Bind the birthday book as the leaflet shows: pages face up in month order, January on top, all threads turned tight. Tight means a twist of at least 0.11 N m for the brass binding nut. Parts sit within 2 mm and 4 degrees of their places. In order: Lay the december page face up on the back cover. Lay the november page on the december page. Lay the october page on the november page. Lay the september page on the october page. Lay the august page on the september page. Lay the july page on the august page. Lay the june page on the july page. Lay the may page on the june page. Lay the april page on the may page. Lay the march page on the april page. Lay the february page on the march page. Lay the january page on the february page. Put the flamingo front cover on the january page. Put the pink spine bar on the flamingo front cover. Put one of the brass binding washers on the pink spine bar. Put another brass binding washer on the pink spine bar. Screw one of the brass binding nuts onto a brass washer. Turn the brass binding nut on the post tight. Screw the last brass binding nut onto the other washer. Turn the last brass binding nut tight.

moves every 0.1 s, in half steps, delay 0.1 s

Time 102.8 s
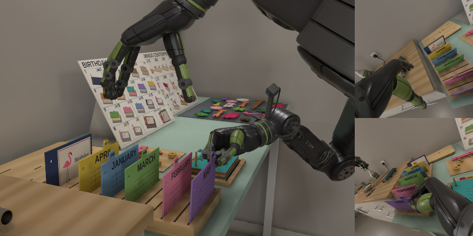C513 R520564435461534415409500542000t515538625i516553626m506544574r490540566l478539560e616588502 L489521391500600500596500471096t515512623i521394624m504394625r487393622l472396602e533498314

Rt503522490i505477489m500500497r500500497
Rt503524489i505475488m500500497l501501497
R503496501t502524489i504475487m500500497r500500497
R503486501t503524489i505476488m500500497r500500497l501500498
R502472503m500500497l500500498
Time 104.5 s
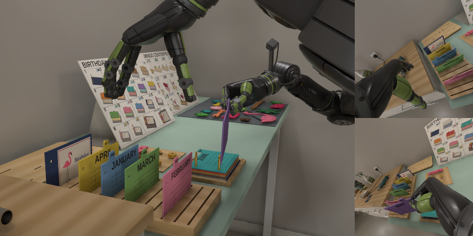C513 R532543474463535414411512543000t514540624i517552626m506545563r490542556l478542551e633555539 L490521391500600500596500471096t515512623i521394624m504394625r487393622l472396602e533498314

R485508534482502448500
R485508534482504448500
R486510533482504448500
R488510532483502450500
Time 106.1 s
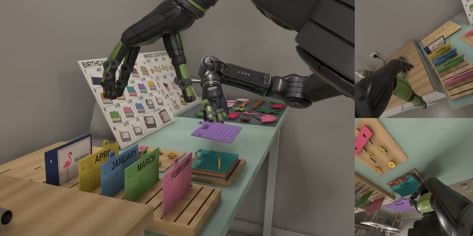C513 R523560502496513401517598512000t514540624i517551626m506545563r490543555l478542551e596544540 L489521391500600500596500471096t515512623i521394624m504394625r487393622l472396602e533498314

R502516499t507524489i505476488
R502506499
R502500499500502500500
R502500499
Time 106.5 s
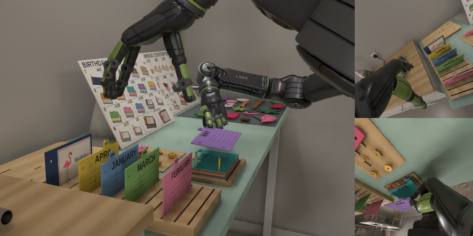C513 R523564503496513401519597512000t514540624i517551625m506545563r490543555l478542551e596545540 L489521391500600500596500471096t515512623i521394624m504394625r487393622l472396602e533498314

hold
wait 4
R501496497
hold
hold
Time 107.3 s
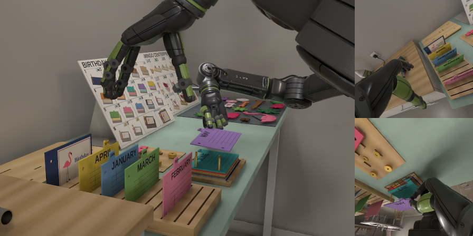C513 R523564503495513401519597512000t514540624i517551625m506545563r490543555l478542551e596545540 L489521391500600500596500471096t515512623i521394624m504394625r487393622l472396602e533498314

hold
R502504499497502495500
R501510497497504490500t508524489
R501514497497504490500
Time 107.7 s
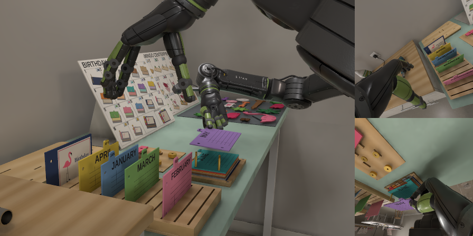C513 R523565502495512401522597511000t514540624i517551625m506545563r490543555l478542551e596545540 L489521391500600500596500471096t515512623i521394624m504394625r487393622l472396602e533498314

R502514499
R502516499499502498500
R502518499
R501520502
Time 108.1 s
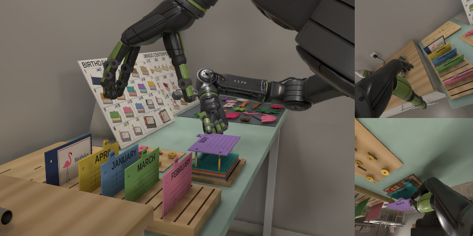C513 R523569502493511401525596509000t514540624i517551625m506545563r490543555l478542551e596546539 L489521391500600500596500471096t515512623i521394624m504394625r487393622l472396602e533498314

R501520502
R502520499
R503516496
R503510496
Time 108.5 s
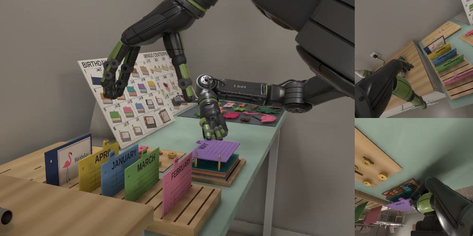C513 R523574502493511401526596509000t514540624i517551625m506545563r490543555l478542551e596548539 L489521391500600500596500471096t515512623i521394624m504394625r487393622l472396602e533498314

hold
hold
R501498497
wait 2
R501494497516500496500t507518492i504482492
R501490497530500492500t502506498i501494498
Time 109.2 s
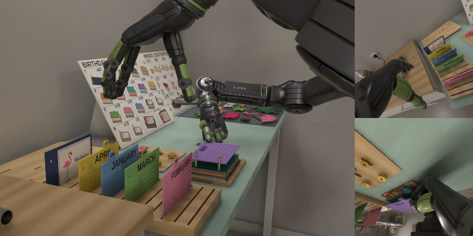C513 R523575502493511401525596509000t514540624i517551625m506545563r490543555l478542551e596548538 L489521391500600500596500471096t515512623i521394624m504394625r487393622l472396602e533498314

R500492500526500492500t500499500i500501500
R501496502516500496500t500497500i500503500
R503498505516500496500t501495500i500504499
R507498512518500492500e494478506
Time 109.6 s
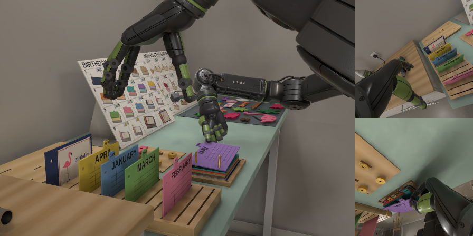C513 R523574502494527404530592524000t514539624i516553626m506545563r490543555l478542551e594545539 L489521391500600500596500471096t515512623i521394624m504394625r487393622l472396602e533498314

R507490521517500493500t500498500e496470509
R509478525510500497500t500501500e500470512
R509456520i499502500m500500502r500499502l500499501e503462514
R504436511502498503500m500499505r500499504l501498503e503454514
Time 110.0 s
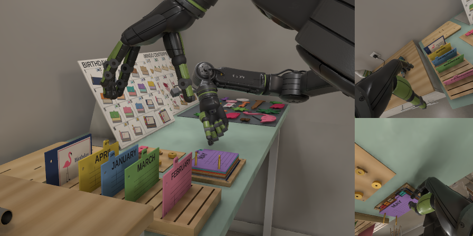C513 R524573507495539408534587535001t514535624i516557625m506545563r490543555l478542551e594540541 L489521391500600500596500471096t515512623i521394624m504394625r487393622l472396602e533498314

R485434494506494519500t500500501m500497506r500498507l501498506e500454512
R467444477509492536500i500501501m500499506l500499503
R454456466509490545500l500500502
R451468461510488550500t501499500m500501504r500500502l500500502
